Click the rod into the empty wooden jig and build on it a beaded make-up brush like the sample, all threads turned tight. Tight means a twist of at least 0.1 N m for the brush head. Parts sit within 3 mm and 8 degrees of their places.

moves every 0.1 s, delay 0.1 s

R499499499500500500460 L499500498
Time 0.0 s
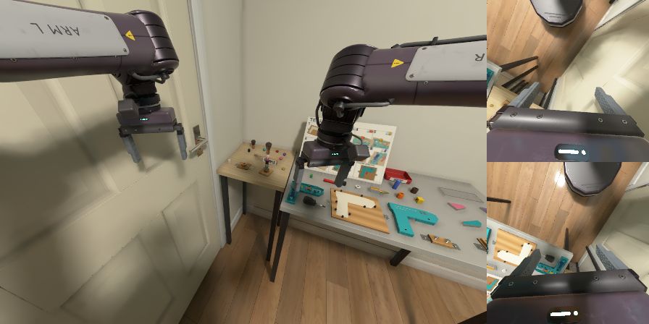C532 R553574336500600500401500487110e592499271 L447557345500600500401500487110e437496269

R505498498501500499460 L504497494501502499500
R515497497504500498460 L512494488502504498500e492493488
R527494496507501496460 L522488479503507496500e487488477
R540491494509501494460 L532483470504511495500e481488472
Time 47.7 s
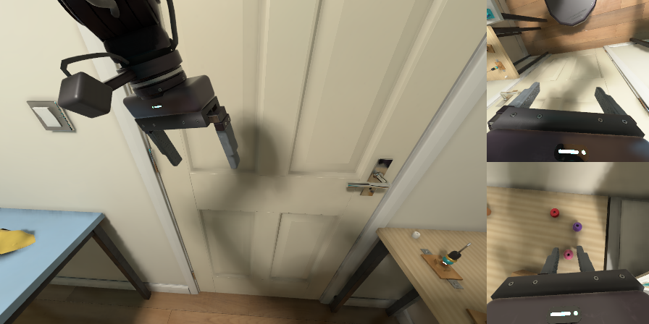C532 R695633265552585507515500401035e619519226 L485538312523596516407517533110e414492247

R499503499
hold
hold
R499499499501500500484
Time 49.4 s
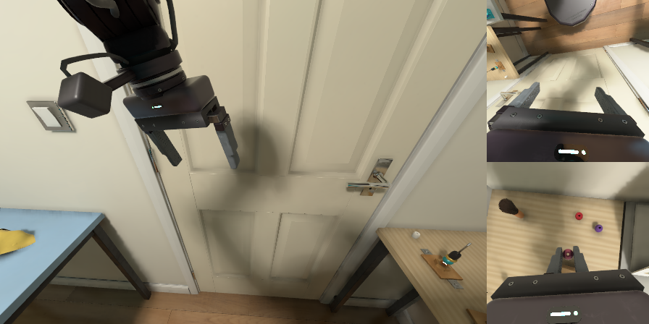C532 R692618282543590507515501401021e618516229 L485538312523596516407517533110e414492247

R474467535500498500500
R470470534501497499500
R466474533501497498500
R463479532501497497500
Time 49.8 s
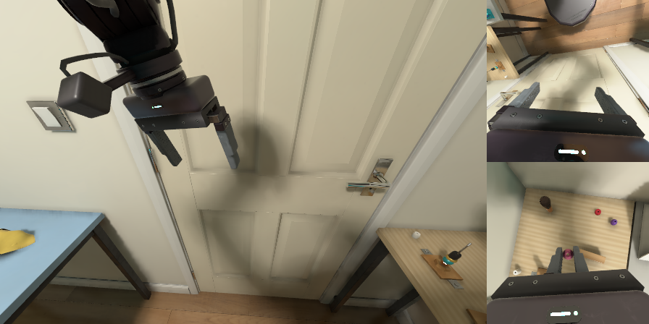C532 R680604298544589510519501402021e615511232 L485538312523596516407517533110e414492247

R460486531501497496500
R460494526501497495500
R463500521500498495500
R473503514500498497500
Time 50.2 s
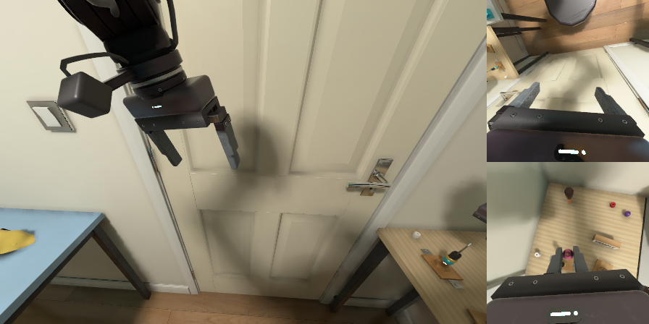C532 R663599311549586512523501403021e613508236 L485538312523596516407517533110e415492247

R483504507500499498500
R492502502
hold
hold
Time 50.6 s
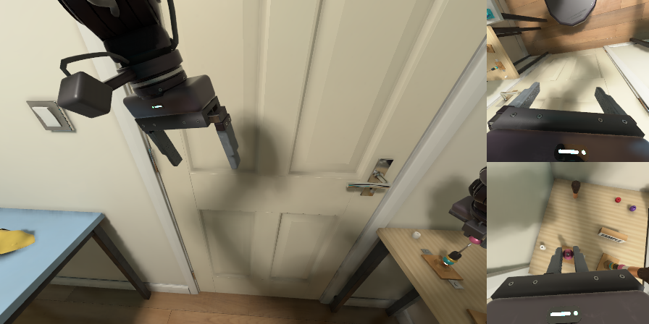C532 R657601314551585512524500403021e613508240 L485538312523596516407517533110e415492247

R499503499
R499507499
R499511499
R499514499
R499520499
